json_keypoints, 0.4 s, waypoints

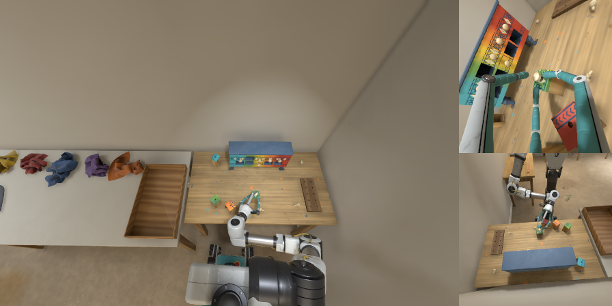R 460 -128 922, 79 -39 -47, -47 10 -88, 37, tips 0 -24 199, 21 13 200, -22 14 200. Base. Camera 43 -1 2039, 54 4 -84, 8 -100 0
{"arm": {"points": [365.4, -81.2, 978.1, 473.5, -131.3, 946.5, 446.7, -125.4, 896.6], "thumb": [0.0, -23.7, 199.3], "index": [21.3, 13.3, 199.6], "middle": [-21.6, 14.0, 199.6]}, "base": [0.0, 0.0, 0.000]}

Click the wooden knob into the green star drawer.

{"arm": {"points": [404.5, -99.4, 1034.3, 490.0, -129.4, 950.9, 443.0, -131.3, 921.7], "thumb": [0.0, -23.2, 199.2], "index": [21.0, 13.0, 199.3], "middle": [-21.3, 12.6, 199.4]}, "base": [-0.1, 0.0, 0.000]}
